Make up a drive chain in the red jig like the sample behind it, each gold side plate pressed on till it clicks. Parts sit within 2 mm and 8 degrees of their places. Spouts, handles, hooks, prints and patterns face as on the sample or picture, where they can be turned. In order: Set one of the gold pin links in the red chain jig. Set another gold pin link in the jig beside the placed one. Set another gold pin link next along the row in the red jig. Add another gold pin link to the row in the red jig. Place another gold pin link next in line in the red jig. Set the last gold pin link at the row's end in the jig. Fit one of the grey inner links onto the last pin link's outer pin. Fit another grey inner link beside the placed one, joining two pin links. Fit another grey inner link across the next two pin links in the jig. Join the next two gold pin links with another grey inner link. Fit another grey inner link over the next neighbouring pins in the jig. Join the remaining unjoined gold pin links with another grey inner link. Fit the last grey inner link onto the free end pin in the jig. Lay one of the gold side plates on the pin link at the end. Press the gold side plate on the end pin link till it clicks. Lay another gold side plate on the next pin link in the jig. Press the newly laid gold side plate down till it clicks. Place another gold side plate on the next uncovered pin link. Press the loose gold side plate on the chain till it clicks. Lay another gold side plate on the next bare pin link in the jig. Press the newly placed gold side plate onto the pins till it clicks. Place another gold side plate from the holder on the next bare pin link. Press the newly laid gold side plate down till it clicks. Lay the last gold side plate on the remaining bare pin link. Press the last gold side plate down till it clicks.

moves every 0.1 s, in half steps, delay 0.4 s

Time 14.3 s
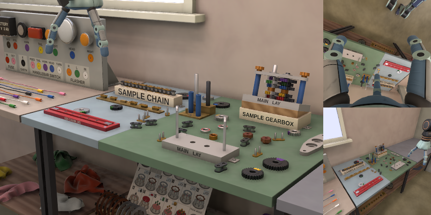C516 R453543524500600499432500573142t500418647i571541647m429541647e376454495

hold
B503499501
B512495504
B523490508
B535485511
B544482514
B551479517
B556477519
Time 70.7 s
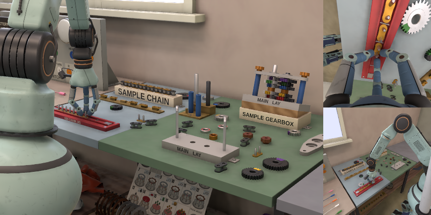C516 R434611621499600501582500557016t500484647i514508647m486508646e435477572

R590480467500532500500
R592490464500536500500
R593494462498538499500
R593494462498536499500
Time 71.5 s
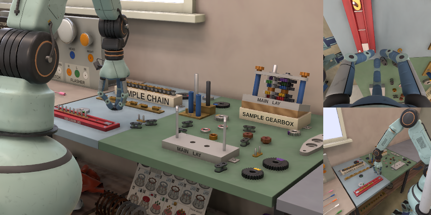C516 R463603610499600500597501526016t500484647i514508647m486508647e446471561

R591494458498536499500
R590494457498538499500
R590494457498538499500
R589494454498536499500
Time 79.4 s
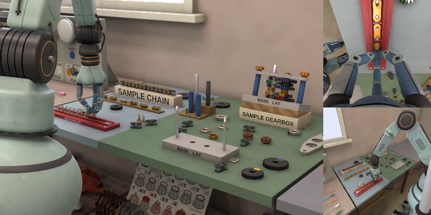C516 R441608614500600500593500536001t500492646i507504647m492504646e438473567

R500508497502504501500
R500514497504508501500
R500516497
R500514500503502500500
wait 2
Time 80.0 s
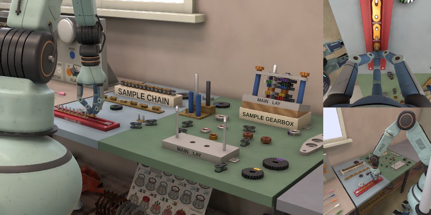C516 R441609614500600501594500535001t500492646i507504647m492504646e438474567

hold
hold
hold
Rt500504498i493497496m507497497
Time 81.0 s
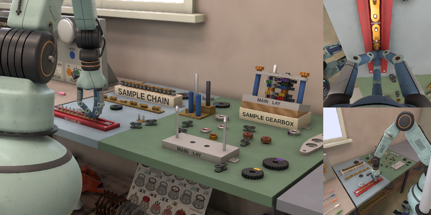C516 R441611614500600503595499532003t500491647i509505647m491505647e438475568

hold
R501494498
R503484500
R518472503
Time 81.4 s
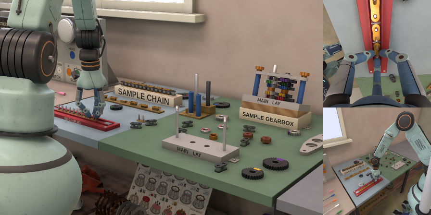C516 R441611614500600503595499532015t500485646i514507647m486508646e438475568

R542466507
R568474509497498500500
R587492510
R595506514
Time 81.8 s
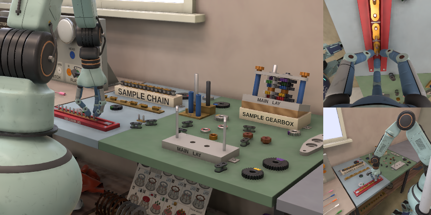C516 R442609614500600503595499533017t500484647i514508647m486508646e438474567

R596510515498498499500
R592510511
R586510512498498499500
R570510510498498499500
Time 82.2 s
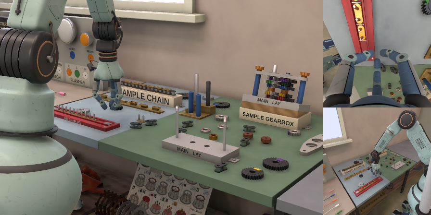C516 R458605616500600502594500533017t500484647i514508647m486508646e444473565

R546508505
R525504504
R509502502
hold
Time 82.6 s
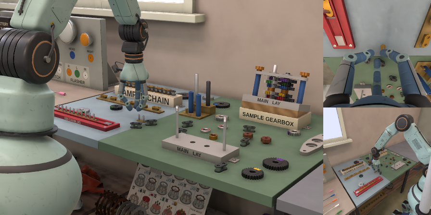C516 R477607619499600500594501535017t500484646i514508647m486508646e453479567

hold
hold
hold
R498512499
R498526499500498500500
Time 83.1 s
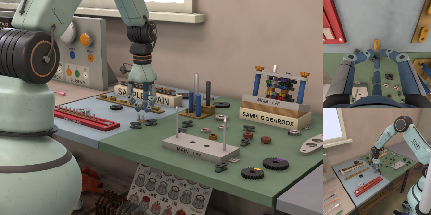C516 R482608620500600500594500535017t500484647i514508647m486508646e456481568

R500532500
R500528500
R500516500
hold
hold
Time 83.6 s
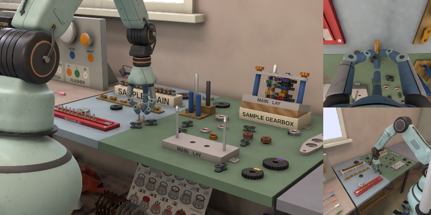C516 R481611620500600500593500536017t500484647i514508647m486508646e457483569

hold
Rt500505500i495497500m503498501
hold
Rt500505500i495497499m504498500
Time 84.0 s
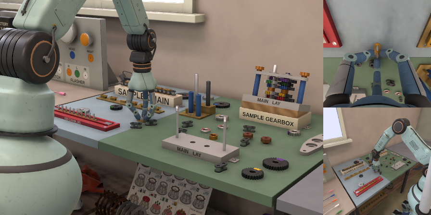C516 R481615620500600500593500536017t500484647i514508647m486508646e458485571

Rt500505500i495497499m505497499
Rt500505500i495497500m505497500
Rt500505500m505498500
Rt500502498i497498497m504498497
Rt500506496i492495494m508495494
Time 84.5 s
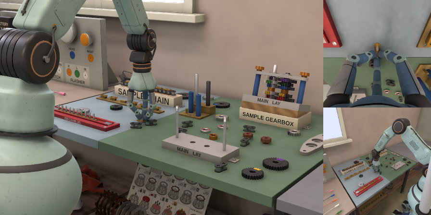C516 R481615620500600500593500536007t500489647i509505647m489506647e457485571

Rt500509494i487493491m512493491
hold
R498494499
R498482499i488494493
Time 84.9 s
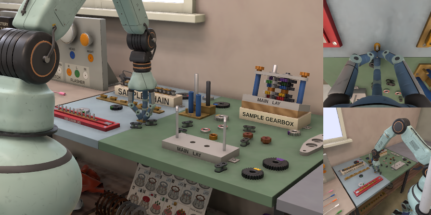C516 R481615620500600500593500536003t500491647i508504647m491505647e457485571

R488468496
R470454490
R447452480
R425464474
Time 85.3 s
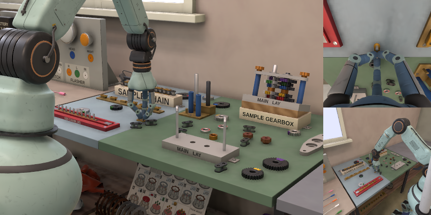C516 R481614620500600500593500536001t500492646i507504646m491505646e457485571

R414480471
R410488470
R416498469
R426512472
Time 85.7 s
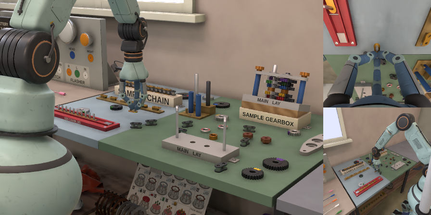C516 R473605617500600500593500536001t500492646i507504646m491505646e452477566

R447522480
R474524491
R493520500
R500510500
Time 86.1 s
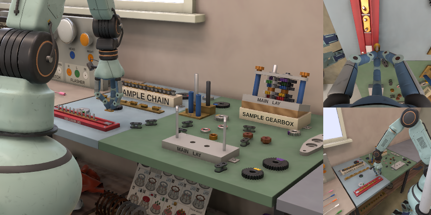C516 R454603610501600500593499536001t500492646i507504646m491505646e444470561

R500504500
hold
hold
hold
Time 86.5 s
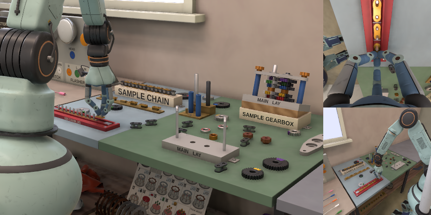C516 R449608608500600500593500536001t500492646i507504646m491505646e441471563

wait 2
R500508500502502501500
R500516500502504501500
R500518500
R500514500
hold
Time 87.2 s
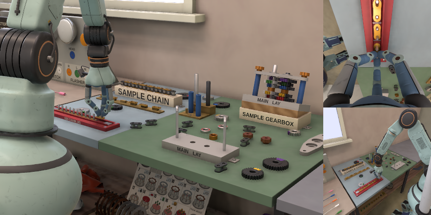C516 R449608608500600500593500536001t500492646i507504646m491505646e442472563

hold
R500500500
hold
hold
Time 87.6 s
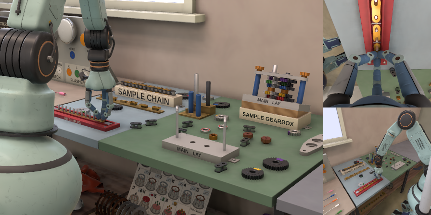C516 R449611608499600501594500534001t500492646i507504646m491505646e442473565

Rt500504498i494497496m506497497
Rt500499500i499500500m501500500
Rt500498500i502501500m498501500
Rt500496500i503502500m496502500
Rt500489500i510506500m491505500
Rt500486500i513508500m488507500
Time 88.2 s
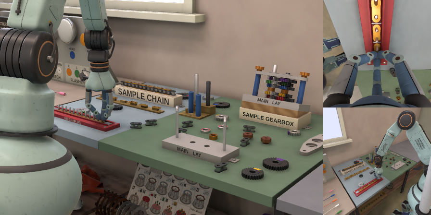C516 R449612608499600501594500534002t500492646i507504646m491505646e442474566

Ri510506500m492505500
hold
hold
hold
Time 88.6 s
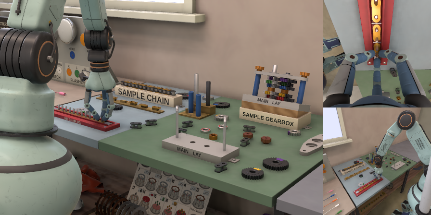C516 R449612608499600501594500534017t500483646i513508646m485508646e442474566

R503494500
R507482498
R525472494502496501500
R554468485500486500500
R578476479498480499500
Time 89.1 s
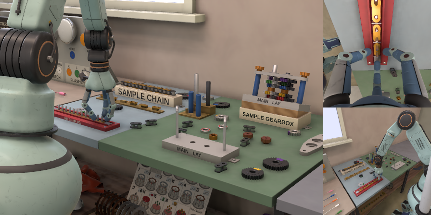C516 R449612608499600501594500534033t500476646i521512646m479512646e442474566

R594486475500474500500
R600496473500472500500
R600500473500472497500
R602500471500470497500
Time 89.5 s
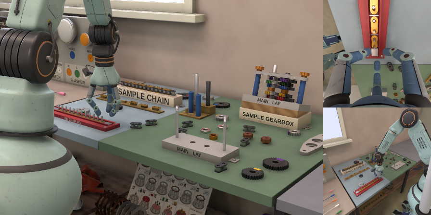C516 R455606606499600501592500539033t500476646i521512646m479512646e444471561

R602500471500470497500
R600500473500472497500
R599502472498472499500
R596508472498472499500
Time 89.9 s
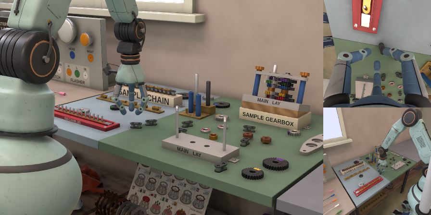C516 R476605601499600501583501556033t500476646i521512646m479512646e453471557

R588516476500474497500
R569520482500482497500
R538524489
R516520495
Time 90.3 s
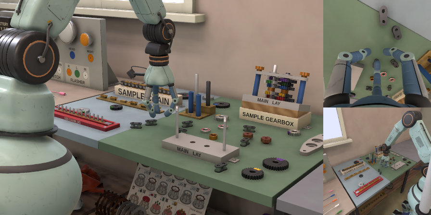C516 R498605595499600501569500573033t500476646i521512646m479512646e462474555

hold
hold
hold
hold
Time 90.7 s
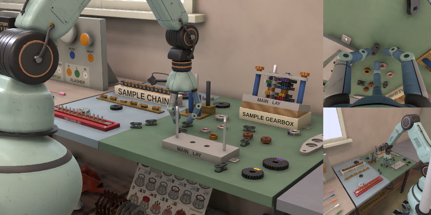C516 R512609591499600500559500581033t500476646i521512646m479512646e471480555

hold
R497514500500498500500
R496526499
R497528500
R498524499
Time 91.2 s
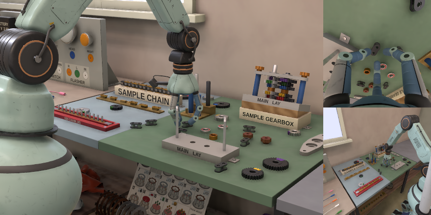C516 R513610591500600500559500581033t500476646i521512646m479512646e471480555

R498516499
hold
hold
hold
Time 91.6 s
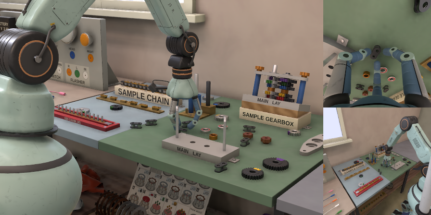C516 R512614591500600500558500581033t500476646i521512646m479512646e473483557

Rt500504500i496498500m504498500
hold
Rt500504500i496498500
Rt500504500i496498500m504498500
Rt500504500i496498500m504498500
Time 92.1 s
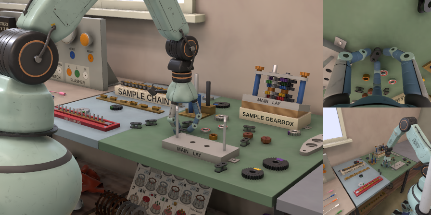C516 R512616591500600500558500581032t500476646i521512646m479512646e474484557

Rt500499500i500499500m500499500
Rt500505497i493495496m507495496
Rt500511495i486491492m514491492
Rt500516493i482490490m518490490
Ri487491492m515490491
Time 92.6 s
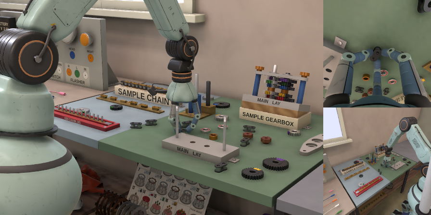C516 R512616591500600500558500581023t500481647i516510647m483510647e474484557

R500492500t500515493i496494497m508489494
R500478500i499492498m502489497
R489458504i495492496m500489498
R470438510t500515493i494492495
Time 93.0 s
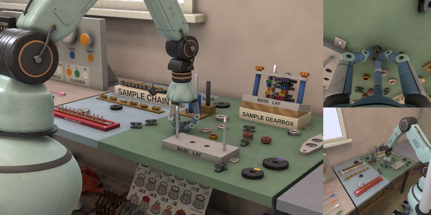C516 R512616591500600500558500581013t500481646i507508643m491510644e474484557

R445438516497498500500i494491495m501488497
R420458523496498502500t500514494i494491495m509491494
R406478529t500515493i494491494m511491492
R399490532498498503500i494491495
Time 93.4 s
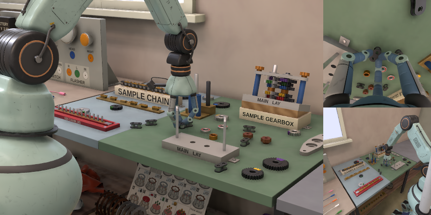C516 R511610591500600500558500581011t500481646i506508642m492509643e471481556

R396496532496498505500m509491493
R397500530
R400500530498500503500
R397500530496498505500
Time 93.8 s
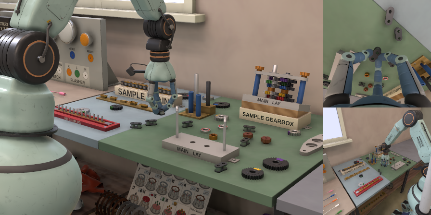C516 R493602596500600498557502582011t500481646i505508642m492508643e460473554

R401502528496498505500
R407508528
R426514522
R456520512500500503500
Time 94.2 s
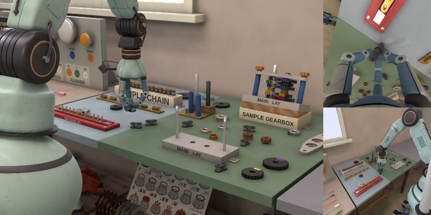C516 R471601603498600496556505582010t500481646i505508642m493508643e451470557

R481518506
hold
R500504500
hold
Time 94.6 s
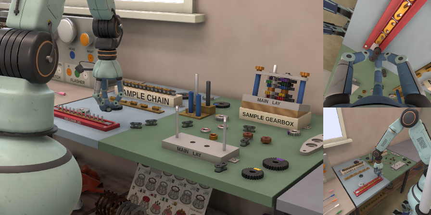C516 R453603607497600494556507583010t500481646i505508642m493508643e444471561

hold
Rt500516492m507491494
hold
hold
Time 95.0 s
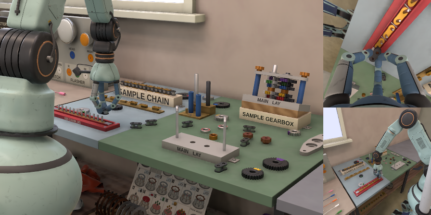C516 R451605608496600494556507583010t500481646i505508642m493508643e443472563

R503508500496502505500
R507518498497504508500
R506524499497504508500
R503524500498504506500
R500524500
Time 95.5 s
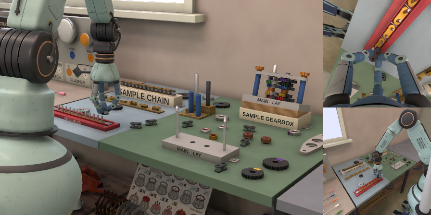C516 R451606608495600494556508583010t500481646i505508642m492508643e443472563

R500520500
R500512500
hold
hold
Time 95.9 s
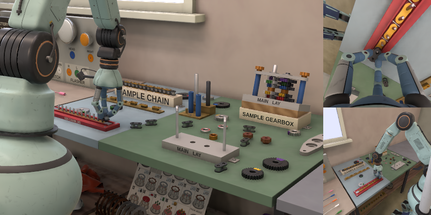C516 R452611607490599492558512581010t500481646i505508642m492508643e446476567

hold
hold
hold
hold
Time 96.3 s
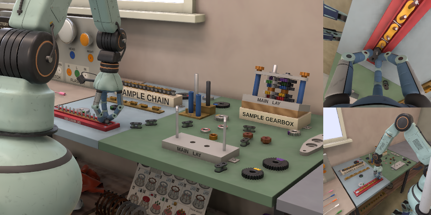C516 R452613607490599492558512581010t500481646i505508642m492508643e447477568

Rm507490494
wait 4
Rt500508496i497495497m503495497
Rt500501500i499500500m501500500
Rt500498500i502501500m498501500
Rt500496500i504502500m497502500
Rt500496500i504502500m496502500
hold
Rt500500499i506502502m495501501
Rt500501500i509501503m494501502
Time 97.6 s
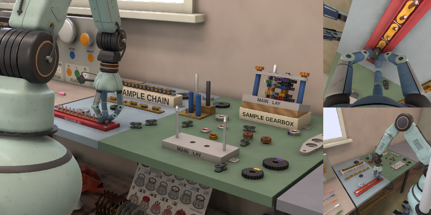C516 R452613607490599492558512581013t500479647i505509642m491509644e447477568

R501492498i510501503m493501502
R504478498t500500501m494501502
R522464491500504500500t500499500i504501501
R550454480500516500500i503501501
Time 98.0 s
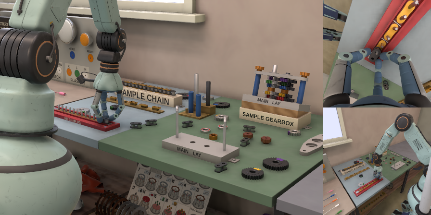C516 R452613607490599492558512581021t500476646i509511643m487511644e447477568

R576454469501528498500i502500501m498501501
R590464463501536498500
R597472460500542497500
R597478460501542496500
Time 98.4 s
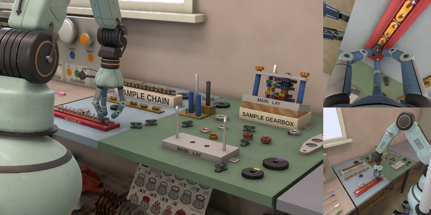C516 R454609607490599492559512580030t500476647i519512645m480512646e447475565

R598480459501542496500
R598480459499544494500
R600480460499544494500
R598480459499542494500
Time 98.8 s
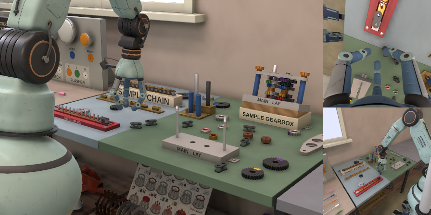C516 R473600599489599496577511562033t500475646i521512646m479512647e453470556

R598484459498542496500
R600492460498544496500
R599502462499542494500
R600512460499542494500
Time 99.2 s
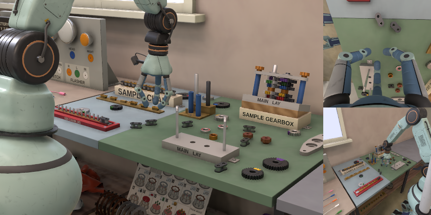C516 R494596591492600500594508534033t500475646i521512646m479513647e459469549

R597522460498542496500
R594530461498544496500
R594534461496544495500
R593536462496542495500
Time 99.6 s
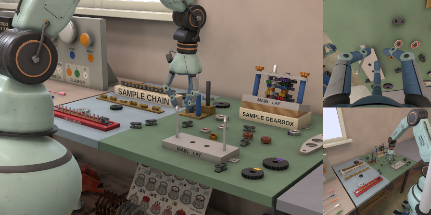C516 R516594582494600502600506502033t500475646i521512646m479513647e468472546

R592540464498540496500
R585540466498536496500
R569536472498524496500
R543528482500510497500
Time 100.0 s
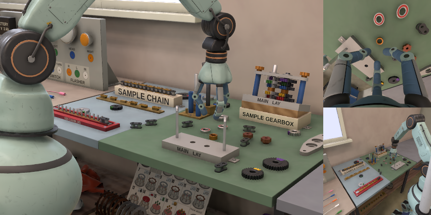C516 R537599574497600501595503469033t500475646i521512646m479513647e480481544

R520520493
hold
hold
hold
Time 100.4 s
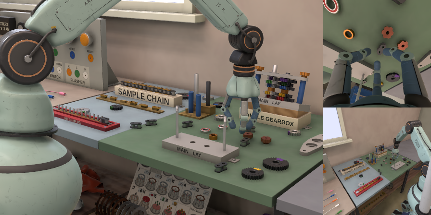C516 R556608566499600500584501446033t500475646i521512646m479513647e492492543

R500500500
hold
hold
R499512502
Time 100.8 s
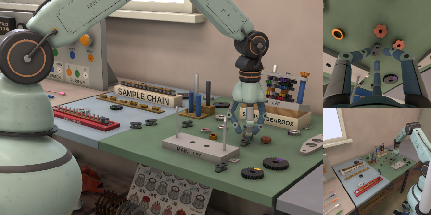C516 R558610565500600500583500445033t500475646i521512646m479513647e494495543

R500524503
R500528503
R502524501
R500514500
hold
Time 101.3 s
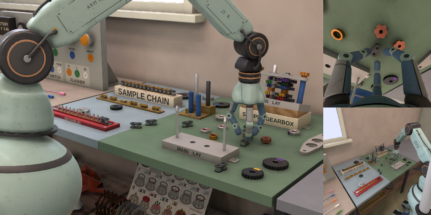C516 R558612566500600500583500445033t500475646i521512646m479513647e494495543

hold
R500500500t500505500i496498500m504497500
hold
Rt500505500i496498500m505497500
